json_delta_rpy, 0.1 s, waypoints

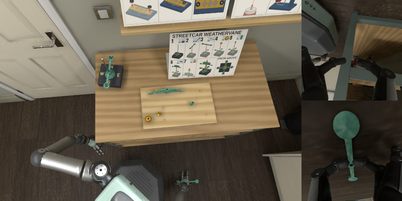R 374 -337 4, 25 -14 -96, 71 70 8, 6, tips 0 -15 128, 23 96 135, 0 9 129, -23 96 135. L 152 459 362, 41 -51 -76, 71 70 -8, 24, tips 0 22 129, 23 -103 129, 0 -20 131, -23 -103 129. Base. Camera 335 71 1960, 21 19 -96, 66 -75 -1

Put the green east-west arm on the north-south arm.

{"right": {"position": {"x": 0.1, "y": 0.0, "z": 9.0}, "grip": 0.00, "thumb": {"thumb_x": 0.0, "thumb_y": 12.9, "thumb_z": -8.1}, "index": {"index_x": 0.0, "index_y": -6.9, "index_z": 5.0}, "middle": {"middle_x": 0.0, "middle_y": -18.2, "middle_z": -12.7}, "ring": {"ring_x": 0.0, "ring_y": -6.3, "ring_z": 4.3}}, "left": {"position": {"x": -0.2, "y": 0.0, "z": 0.0}, "grip": 0.20, "thumb": {"thumb_x": 0.0, "thumb_y": 0.3, "thumb_z": 0.2}, "index": {"index_x": 0.0, "index_y": 0.1, "index_z": 0.1}, "middle": {"middle_x": 0.0, "middle_y": -0.1, "middle_z": -0.1}, "ring": {"ring_x": 0.0, "ring_y": -0.2, "ring_z": 0.3}}, "base": {"forward": -0.1, "left": 0.5, "turn_left": -0.1}}
